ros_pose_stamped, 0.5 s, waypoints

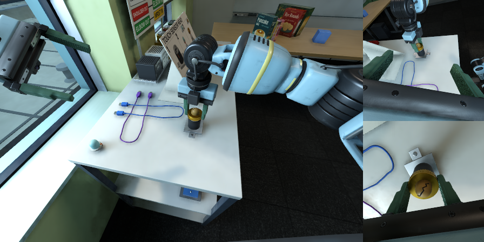R 565 -70 73, 1 0 -100, -42 -91 0, 51. L 504 207 277, 4 -91 -42, -89 16 -43, 110. Base. Camera 218 -4 427, 66 -3 -75, -5 -100 0
right_pose: {position: {x: 0.5654, y: -0.0700, z: 0.0735}, orientation: {x: 0.976, y: -0.217, z: 0.004, w: 0.001}}
right_gripper: {position: 0.0512}
left_pose: {position: {x: 0.5043, y: 0.2074, z: 0.2767}, orientation: {x: 0.445, y: -0.714, z: 0.470, w: 0.266}}
left_gripper: {position: 0.1100}
base: {forward: 0.0000, left: 0.0000, turn_left: 0.000}

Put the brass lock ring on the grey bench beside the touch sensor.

right_pose: {position: {x: 0.5649, y: -0.0705, z: 0.0764}, orientation: {x: 0.973, y: 0.233, z: 0.001, w: 0.002}}
right_gripper: {position: 0.0416}
left_pose: {position: {x: 0.5040, y: 0.2072, z: 0.2769}, orientation: {x: 0.445, y: -0.715, z: 0.470, w: 0.266}}
